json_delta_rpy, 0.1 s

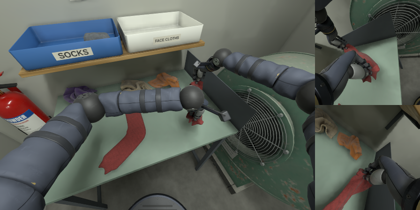R 717 -224 938, 0 0 -100, 96 27 0, 0, tips 16 41 125, 23 53 126, 2 48 125, -12 47 122, -28 49 109. L 464 -174 938, 0 0 -100, -79 61 0, 0, tips 15 -40 126, 22 -54 127, 4 -52 125, -12 -47 122, -27 -49 109. Base. Head 0 49. Camera 128 0 1400, 66 0 -75, 0 -100 0

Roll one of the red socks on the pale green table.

{"base": {"forward": 0.0, "left": 0.0, "turn_left": 0.2}}
